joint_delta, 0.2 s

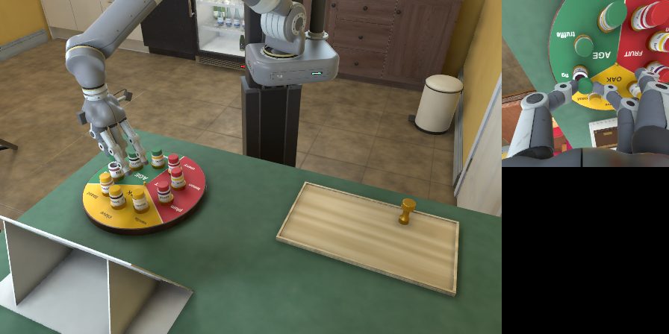R joints 52 46 -15 82 -1 64 -132, 367 -557 116, 4 3 -100, 75 66 5, 21, tips 0 -23 174, 30 95 177, 0 21 177, -30 103 174. Torso joints 820. Base. Camera 1351 -338 769, -78 14 -60, 18 98 -1

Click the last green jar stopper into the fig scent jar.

R507511502493503492497485t500537480i500500500m500445462r500505496 B500500500
